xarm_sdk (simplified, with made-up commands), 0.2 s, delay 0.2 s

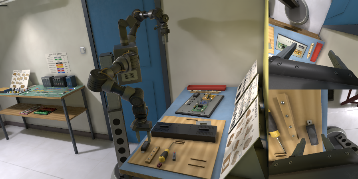R 66 -598 59, 0 0 -100, -91 42 0, 55. L 430 289 509, 0 0 -100, 44 90 0, 110. Base. Camera 25 -1750 738, 2 95 -30, 99 -7 -15
right.set_servo_cartesian([66.1, -597.7, 59.2, 180.0, 0.0, -114.9])
right.set_gripper_position(425)
left.set_servo_cartesian([430.1, 289.4, 509.0, 179.9, -0.1, 154.0])
left.set_gripper_position(850)
base.move(0.0, 0.0, 0.0)

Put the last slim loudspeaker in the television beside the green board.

right.set_servo_cartesian([66.5, -598.6, 31.3, 180.0, 0.0, -114.9])
right.set_gripper_position(309)
left.set_servo_cartesian([430.1, 289.5, 509.0, 179.9, -0.1, 154.0])
